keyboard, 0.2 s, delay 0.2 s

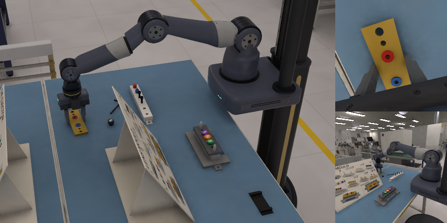R -344 1096 1477, 0 100 0, 92 0 39, 50. Base. Camera 1910, 1 58 81, 100 -1 0

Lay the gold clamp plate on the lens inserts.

> d2 r18 x10
